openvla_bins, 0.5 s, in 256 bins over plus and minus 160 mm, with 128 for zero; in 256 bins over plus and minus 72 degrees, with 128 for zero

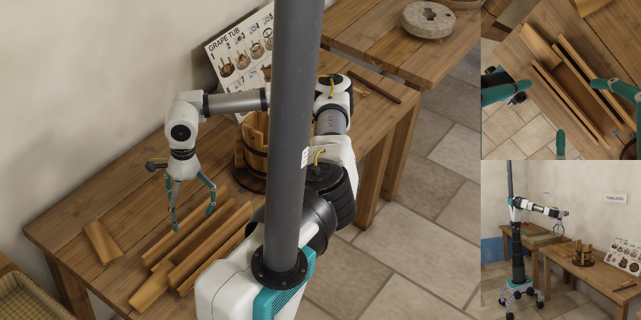R -145 141 1626, -3 78 63, 35 -59 73, 103, tips 0 -58 200, 50 29 200, -50 29 200. Base. Camera 1459, 0 -70 -71

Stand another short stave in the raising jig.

77 144 152 129 196 193 150 128 128 128 128 128 128 128 128 128 128 128 128
